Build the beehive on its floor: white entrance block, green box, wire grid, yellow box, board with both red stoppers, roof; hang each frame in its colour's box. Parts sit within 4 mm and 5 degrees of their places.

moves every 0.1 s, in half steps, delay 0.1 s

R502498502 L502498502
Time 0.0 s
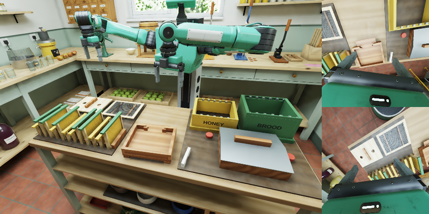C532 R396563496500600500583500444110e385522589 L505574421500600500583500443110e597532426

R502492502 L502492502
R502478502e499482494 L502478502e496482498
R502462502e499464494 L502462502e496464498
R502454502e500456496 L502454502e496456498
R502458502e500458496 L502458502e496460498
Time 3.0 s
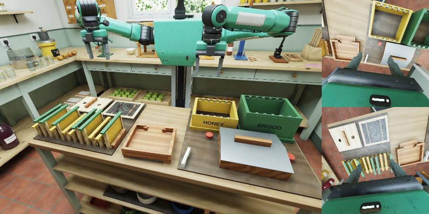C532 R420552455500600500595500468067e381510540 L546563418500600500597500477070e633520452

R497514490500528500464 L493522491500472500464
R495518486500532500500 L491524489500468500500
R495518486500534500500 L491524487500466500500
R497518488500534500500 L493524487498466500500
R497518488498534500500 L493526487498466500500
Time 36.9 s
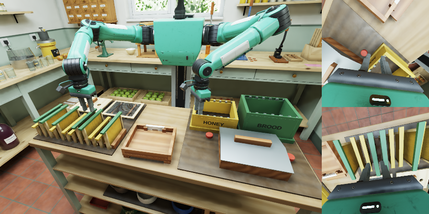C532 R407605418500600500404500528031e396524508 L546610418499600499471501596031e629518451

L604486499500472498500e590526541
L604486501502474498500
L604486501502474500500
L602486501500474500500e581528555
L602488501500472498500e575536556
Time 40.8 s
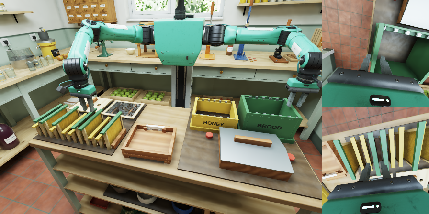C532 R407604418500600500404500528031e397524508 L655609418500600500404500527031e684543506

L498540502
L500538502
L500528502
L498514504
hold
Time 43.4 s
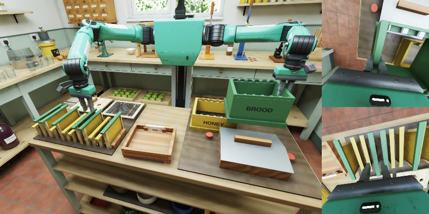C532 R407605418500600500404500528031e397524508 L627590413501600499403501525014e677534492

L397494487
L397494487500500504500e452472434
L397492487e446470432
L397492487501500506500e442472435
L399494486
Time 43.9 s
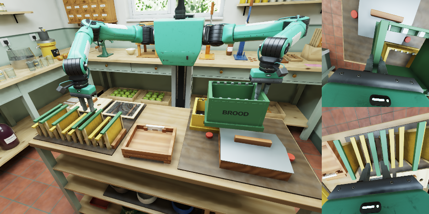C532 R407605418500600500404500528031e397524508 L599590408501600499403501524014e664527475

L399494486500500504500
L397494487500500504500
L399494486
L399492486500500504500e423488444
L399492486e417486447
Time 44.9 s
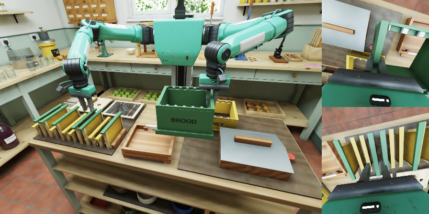C532 R407605418500600500404500528031e396524508 L543591399501600500402501521014e621520447

L400504486
L402514486
L406522486501500506500
L412530485e408526486
L421532487498498504500
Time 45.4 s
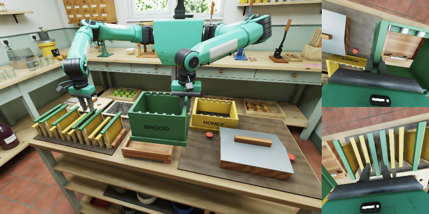C532 R407605418500600500404500528031e396524508 L516597394501600500402501521014e595524441

L443524493
L468512497
L488500499
L498496500
L500496502501500506500
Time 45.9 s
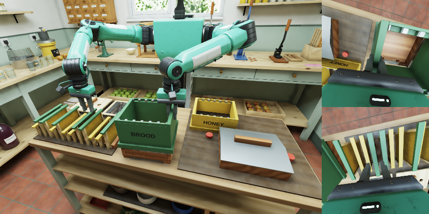C532 R407605418500600500404500528031e396524508 L507601393501600499402501520014e585528440

L500494502
L502494502502500506500
hold
hold
hold
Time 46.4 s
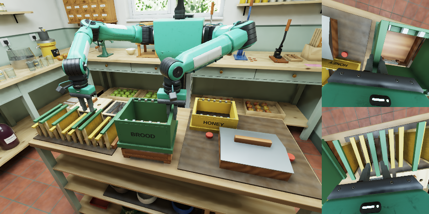C532 R407605418500600500404500528031e396524508 L507602393500600500402500520014e586528440

hold
L502494504
L504494504501500506500
hold
hold
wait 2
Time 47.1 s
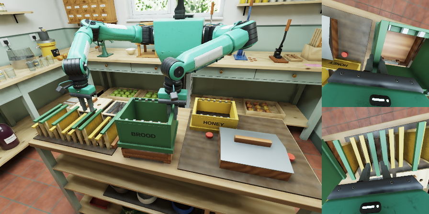C532 R407605418500600500404500528031e396524508 L507602393500600500402500520014e587528440

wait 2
L500506502
L500518500
L500522500
L500518502
L500514504
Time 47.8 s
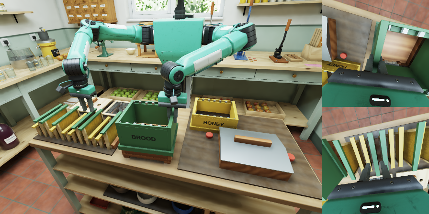C532 R407605418500600500404500528031e396524508 L507606392500600500402500520014e586531440

L502510502
L500502502
L500498502
hold
hold
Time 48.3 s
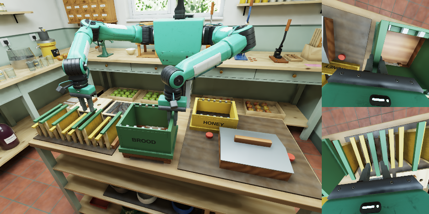C532 R407605418500600500404500528031e396524508 L507609392499600500402499520014e585532440

R502512502 L500500504500500500516
R504530500
R502542500 L502502502
R502546500
R502538502
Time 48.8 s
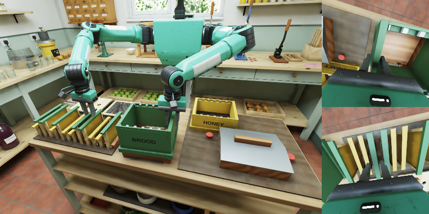C532 R407613417500600500404500528031e397528506 L507610392500600500402500520030e585533440

R504526502
R502512502
R502502502
hold
R502498502500500500470
hold
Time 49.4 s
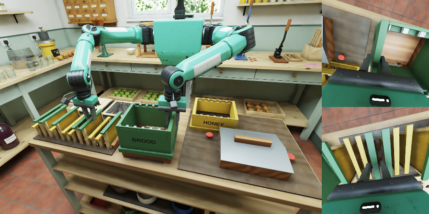C532 R407618417500600500404500528031e397531506 L507610392500600500402500520030e585533440

hold
hold
hold
hold
R502482504 L502484502
R502462504 L502466502
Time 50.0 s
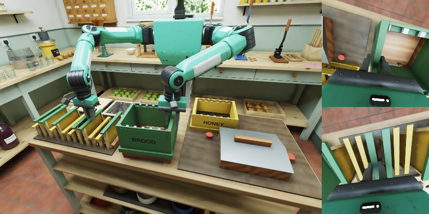C532 R407617417500600500404500528017e397530506 L507609392500600500402500520030e585532440

R502434502 L502440504
R506414501 L504420506
R522404498 L515412515
R540408493e523456488 L527418530
R563420487500498502500 L542442549
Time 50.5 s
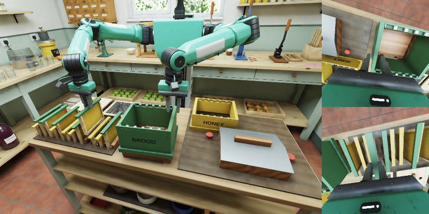C532 R411595416500600500404500528017e398519508 L510589396500600500402500520030e591521441

R581434481 L558466563
R587442481500498500500 L566486573
R585444481 L567496575e576482518
R583442481500498500500 L565500577
R581442481 L563498579
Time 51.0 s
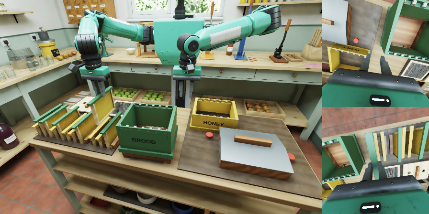C532 R433579411499600500403499526017e409511501 L526584415499600499402499520030e613515446

R577442483500498500500 L565500579
R573450486 L567500577
R573470484500498500500e552490472 L565500577
R575488482e555498467 L563500577
R585496479498498500500e561504463 L561500575
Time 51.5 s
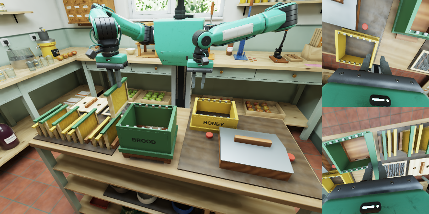C532 R455569405499600500403499524017e422506493 L544585436499600499402499520030e634514454

R592498478e567508462 L556500568500500498500
R598498478500496498500e575512462 L540500551
R598500478 L523498530
R596500476500498500500 L509500515
R594500478498498500500 L503500508
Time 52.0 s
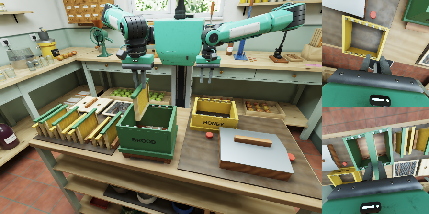C532 R482569398500600500402499522017e443509484 L554585447500600499402500520030e644515460

R593498480498498500500
R585498483
R563498487500498500500
R536496493
R514498499
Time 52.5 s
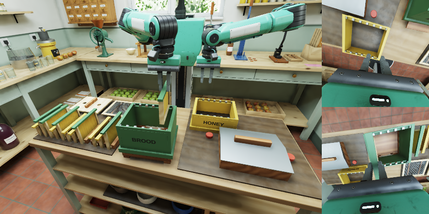C532 R502569393499600500402499520017e462513478 L554585447500600499402500520030e644515460

R502498504
R500498504
hold
hold
hold
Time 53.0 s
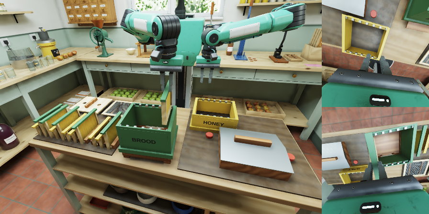C532 R503569393499600500402499520017e463514478 L554585447500600499402500520030e644515460

hold
hold
R495496506
R495496506 L496498502
R495498506
L496498502
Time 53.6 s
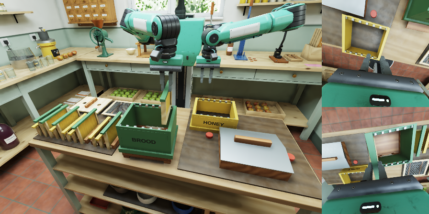C532 R502569393499600500402499520017e462513479 L554585447500600499402500520030e644515460

hold
hold
R500514504
R501534506
R499560506
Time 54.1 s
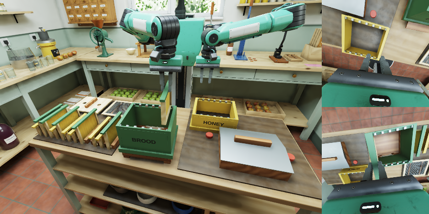C532 R502572394499600500402499520017e461515478 L553585447500600499402500520030e644515460

R496580502
R496592504
R498586504
R498564504
R500538504
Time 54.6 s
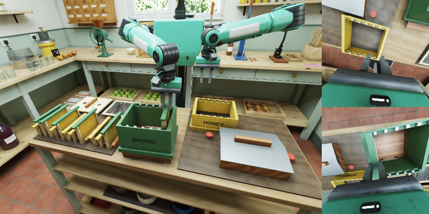C532 R502594394499600500402499520017e459526476 L553585447500600499402500520030e644515460

R498518504
R498506504 L498498504
hold
hold
hold
hold
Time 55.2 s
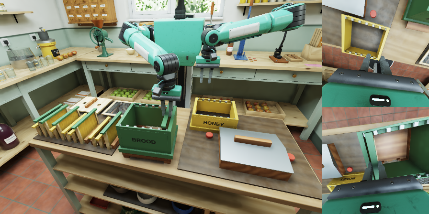C532 R502598394499600500402499520017e459527476 L553585447500600499402500520030e644515460

hold
R500496502
hold
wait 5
R498502504
R498506504
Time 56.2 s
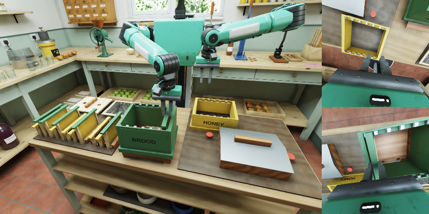C532 R502598394499600500402499520017e459527476 L553585447500600499402500520030e644515460

R496506504
R496502504
hold
hold
R500498504498500498510
R500498504498500498504
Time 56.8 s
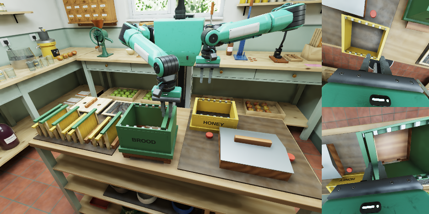C532 R502600394500600500402500520017e458528476 L553585447500600499402500520030e644515460

hold
hold
R498496504
R496484504
R492472505
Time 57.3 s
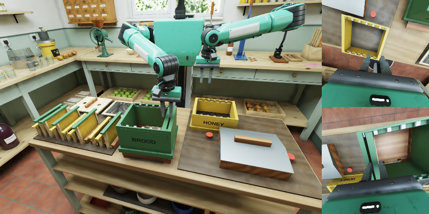C532 R502599394500600499402500520021e458527476 L553585447500600499402500520030e644515460

R479460508500500502500
R459456513502502502509e479474508
R433472520e451474514
R414494523500502500500e431484518
R406506524500502498500e425494520
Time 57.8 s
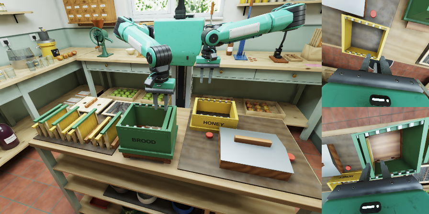C532 R491591396499600500402499521030e446519479 L554585447500600499402500520030e644515460

R406508526500504498500
R406508526
R406508526500502500500
R408508526500502500500
R406508526500504500500
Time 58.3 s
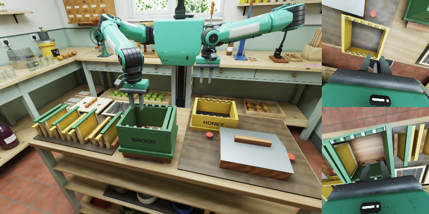C532 R465594403500600499403500524030e425518488 L553585447500600499402500520030e644515460

R408514524
R410522524500502500500
R418534523500502500500
R427538520500502500500e469520515
R451532514500502500500
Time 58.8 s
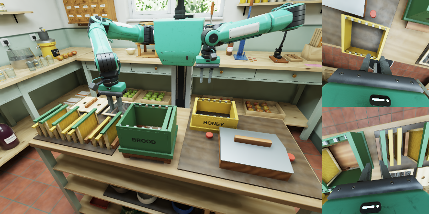C532 R441601408500600499403500526030e411521495 L553585447500600499402500520030e644515460

R473520508
R488508505
R496500504
hold
hold
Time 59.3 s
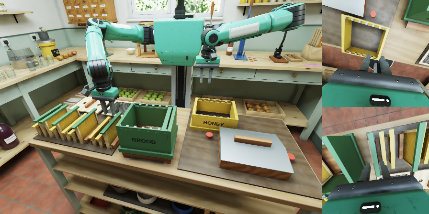C532 R435605410500600499404500527030e409522497 L553585447500600499402500520030e644515460

R500498502
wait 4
R502500502
hold
hold
hold
R500512502
R500528502
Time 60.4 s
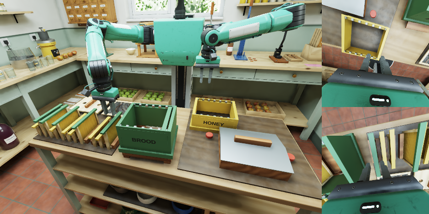C532 R435605409500600499404500527030e410523496 L553585447500600499402500520030e644515460

R500540502
R500544500
R500538500
R500528504
R500514504
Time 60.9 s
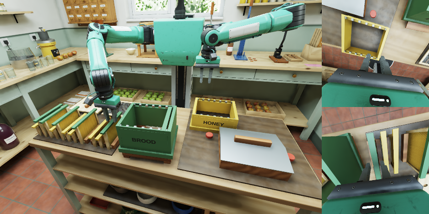C532 R435616409500600500404500527030e410529494 L553585447500600499402500520030e644515460

hold
hold
R500498502500500500470
hold
hold
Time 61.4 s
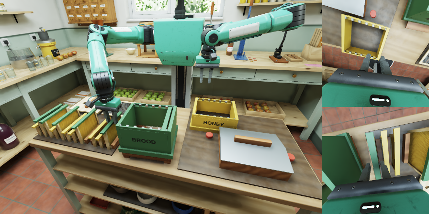C532 R436618409500600499404500527019e411530494 L553585447500600499402500520030e644515460

hold
hold
hold
R498482504
R498464502
R502436502
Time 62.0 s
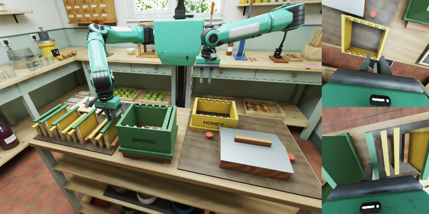C532 R435614409500600500404500527017e410528495 L553585447500600499402500520030e644515460

R506414501
R512400501
R518398498500498500500e518450500
R526400494
R531402491500498500500
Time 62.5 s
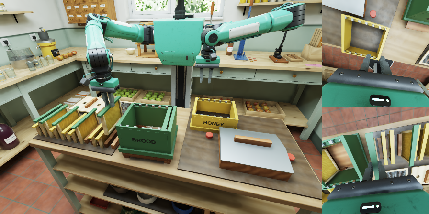C532 R439588408500600499403500526017e412514497 L553585447500600499402500520030e644515460

R536408493500498500500
R538414493500496500500
R536436493
R536460493500496500500
R549482488
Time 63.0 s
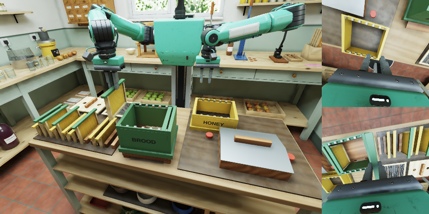C532 R449569406500600500403500523017e420507495 L553585447500600499402500520030e644515460

R565494483500496500500
R557500485500494500500
R538498493
R516498499
R504498504498500500500
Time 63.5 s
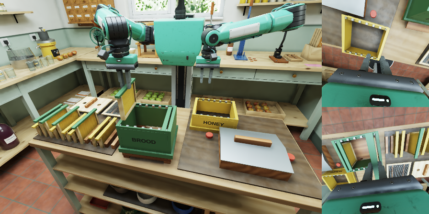C532 R462569402500600500402500520017e428507490 L553585447500600499402500520030e644515460

hold
R498498502
hold
hold
R498510504
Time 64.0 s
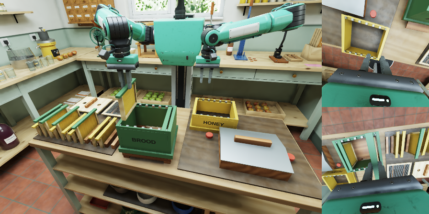C532 R462569402500600499402500520017e428507490 L553585447500600499402500520030e644515460

R498524504
R496548502
R496566502
R498578502e503536486
R500580502
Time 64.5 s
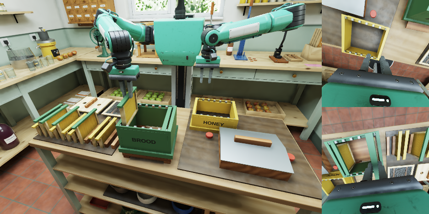C532 R462584401500600499402500520017e427514488 L553585447500600499402500520030e644515460

R500574504
R500562504
R498544504
R498524504
R498510502
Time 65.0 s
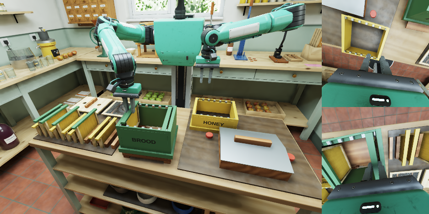C532 R462599402500600499402500520017e426521486 L553585447500600499402500520030e644515460

R500502502
hold
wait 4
R496496504
hold
hold
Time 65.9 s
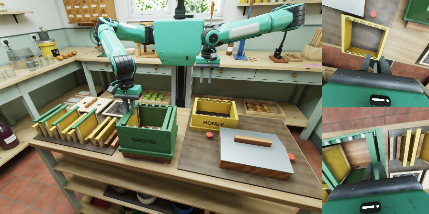C532 R461599402500600499402500520017e426521486 L553585447500600499402500520030e644515460

hold
R500498502500500500510
R500498502500500500504
hold
hold
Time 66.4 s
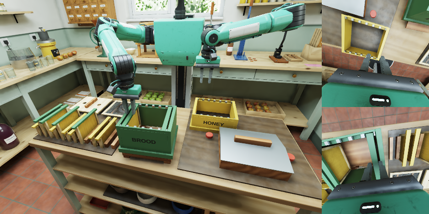C532 R462599402500600499402500520021e426521486 L553585447500600499402500520030e644515460

R498492504
R496476504
R481468508500500500509
R459470515500502500500
R436484523
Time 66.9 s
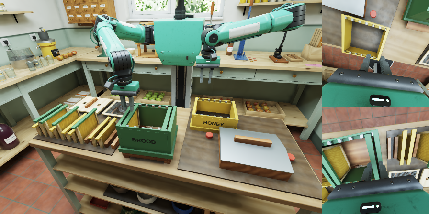C532 R457594403500600499402500521030e423518489 L553585447500600499402500520030e644515460

R414502527500502500500
R404516530500504500500
R402520530e451508532
R402520532500502500500
R402520530500504500500
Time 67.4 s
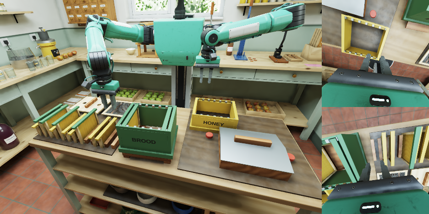C532 R432598410500600499403500523030e408519499 L553585447500600499402500520030e644515460

R404522532
R404520530500502500500
R404518530500504500500
R408518530
R424516524500502500500
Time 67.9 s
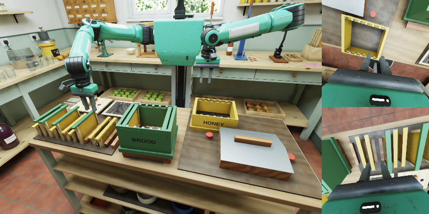C532 R405604418500600499403500526030e396524509 L553585447500600499402500520030e644515460

R451510516500502500500
R475502510e500500500
R491498507e504498496
R498496502
hold
